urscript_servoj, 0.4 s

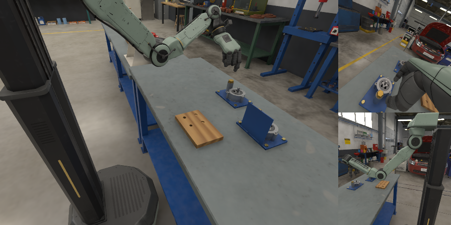R joints -13 36 82 -43 -109 86, 725 8 173, 20 -2 -98, 5 -100 3, 31, tips 19 22 148, 20 91 150, 8 52 89, -14 48 79. Torso joints 731. Base. Camera 112 -688 518, 30 75 -60, 93 -36 1
servoj([-0.2315, 0.6346, 1.4336, -0.7537, -1.9054, 1.4962])
rq_move(187)
set_thumb([0.019, 0.022, 0.148])
set_index([0.020, 0.091, 0.150])
set_middle([0.008, 0.052, 0.089])
set_ring([-0.014, 0.048, 0.079])
set_torso([0.731])
set_base([0.000, 0.000, 0.0000])

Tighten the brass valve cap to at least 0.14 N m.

servoj([-0.2463, 0.4654, 1.7604, -0.7662, -1.7822, 1.3313])
rq_move(186)
set_thumb([0.020, 0.021, 0.148])
set_middle([0.008, 0.053, 0.089])
set_base([0.000, 0.000, -0.0002])
